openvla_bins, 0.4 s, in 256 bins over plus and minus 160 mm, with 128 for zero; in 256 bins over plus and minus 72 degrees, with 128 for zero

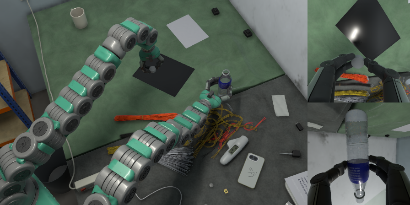R 305 -79 1529, 60 -60 54, -80 -47 37, 45, tips 0 -33 145, 12 29 146, -12 30 146. L -5 -162 1622, 13 50 86, 97 -24 -1, 20, tips 0 19 144, 12 -16 146, -12 -20 146. Camera 2180, -9 -53 -85

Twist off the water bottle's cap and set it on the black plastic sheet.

195 108 134 128 131 133 62 128 128 128 128 128 128 128 128 128 126 129 187 131 132 133 10 128 128 128 128 128 128 128 128 128
